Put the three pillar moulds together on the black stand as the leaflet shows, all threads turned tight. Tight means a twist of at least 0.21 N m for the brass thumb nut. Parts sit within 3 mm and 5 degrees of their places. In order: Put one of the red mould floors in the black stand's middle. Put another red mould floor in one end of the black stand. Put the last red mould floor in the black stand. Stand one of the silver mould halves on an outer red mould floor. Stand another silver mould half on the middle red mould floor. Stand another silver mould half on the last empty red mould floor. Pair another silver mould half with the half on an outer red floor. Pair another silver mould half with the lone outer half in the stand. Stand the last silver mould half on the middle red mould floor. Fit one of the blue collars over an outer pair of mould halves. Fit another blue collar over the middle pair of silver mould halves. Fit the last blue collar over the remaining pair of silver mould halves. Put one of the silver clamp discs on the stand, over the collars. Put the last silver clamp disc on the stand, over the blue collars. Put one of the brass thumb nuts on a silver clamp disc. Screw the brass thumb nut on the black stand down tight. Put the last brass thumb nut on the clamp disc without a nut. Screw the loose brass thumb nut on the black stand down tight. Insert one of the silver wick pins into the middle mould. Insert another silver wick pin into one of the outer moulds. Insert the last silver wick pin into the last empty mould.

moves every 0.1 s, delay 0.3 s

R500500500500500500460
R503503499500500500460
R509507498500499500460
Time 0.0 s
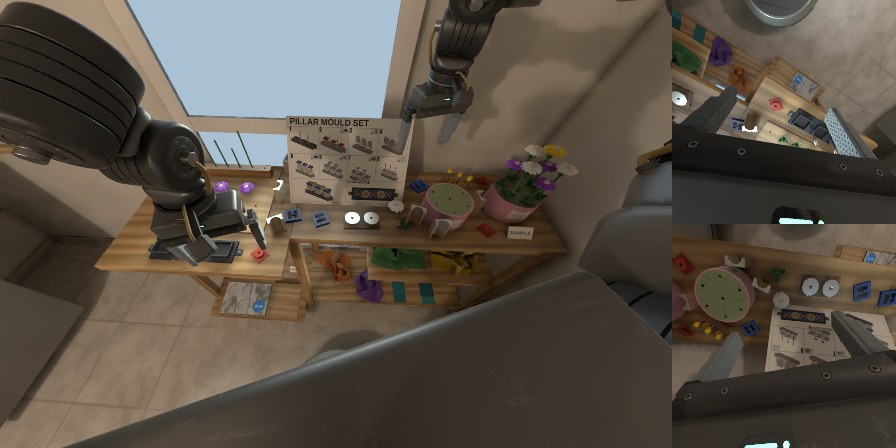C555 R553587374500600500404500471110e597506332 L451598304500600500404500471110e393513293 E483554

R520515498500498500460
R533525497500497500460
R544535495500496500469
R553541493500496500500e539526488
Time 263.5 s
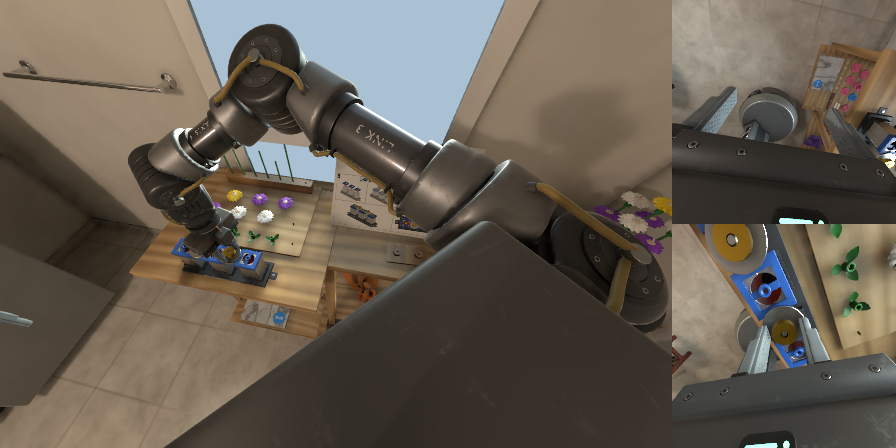C555 R428640326500600500530500596037e481539336 L350619262500600500523500597110e353530205 E466554

R500500500499443500500e500500500
R501500500500443500500e500500500
R500500500500443500500e501501501
R500500500500442500500
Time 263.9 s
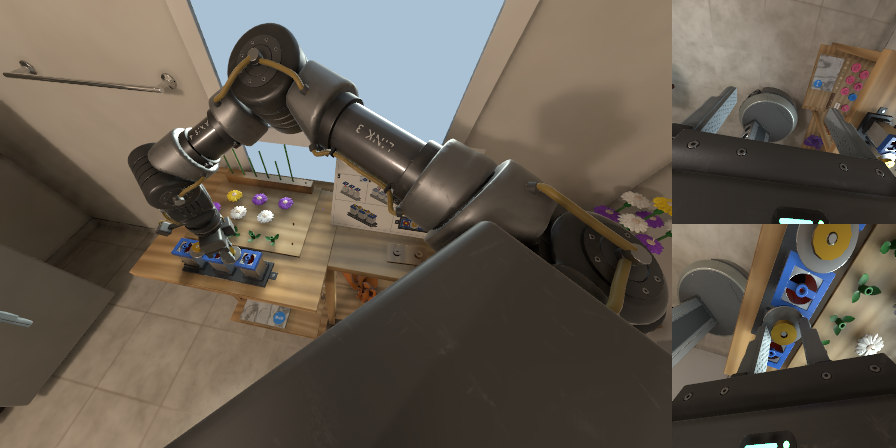C555 R428640327500600500447500585037e481539336 L350620262500600500523500597110e353531205 E466554

R500500500500442500500
R500499500500447500477
R501500500500467500500
R501500500500488500500
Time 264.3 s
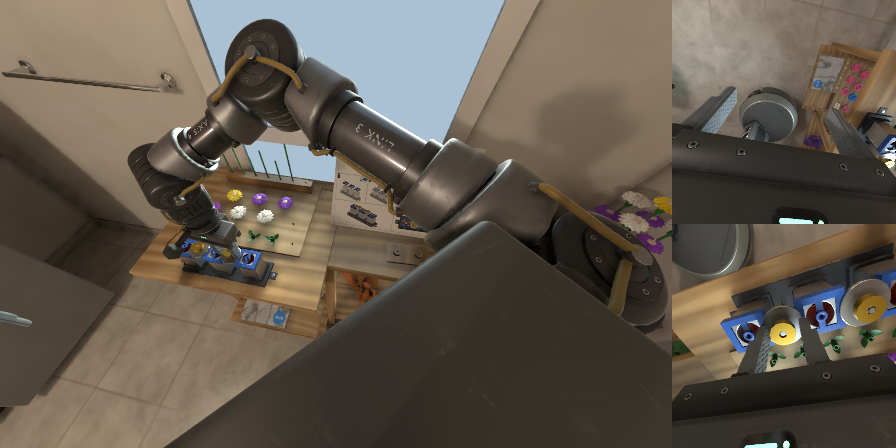C555 R428640326500600500400500504037e480536335 L350619262500600500523500597110e353530205 E466554

hold
hold
hold
hold
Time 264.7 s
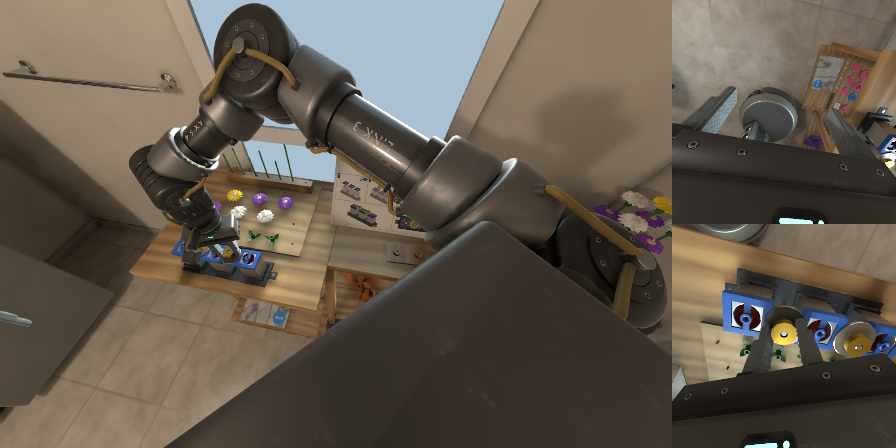C555 R428640326500600500403500474028e480534333 L349619262500600500523500597110e353530205 E466554

hold
R499500501500524500500
R499500501500547500500
R499500501500556500500
R499500501500557500500
R499500501500558501500
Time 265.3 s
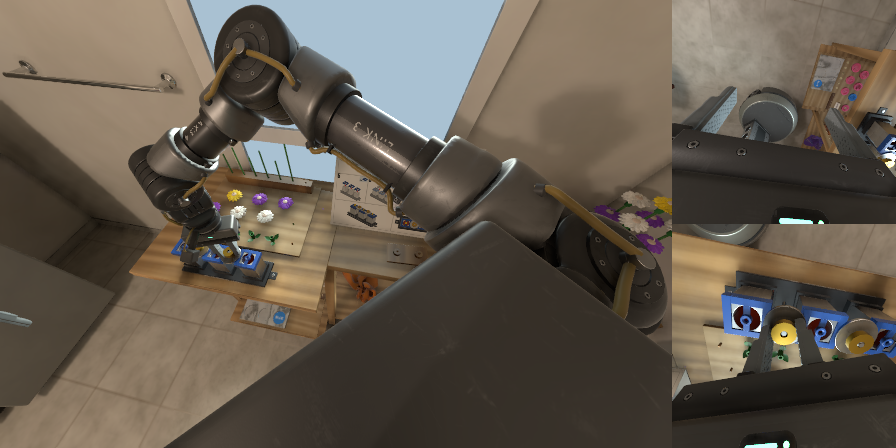C555 R428640327500600500400500498028e480537335 L349619262500600500523500597110e353530205 E466554

R499500501500558501500
R499500501500558500500
R499500501500557500500
R499500501500557500500e503511505
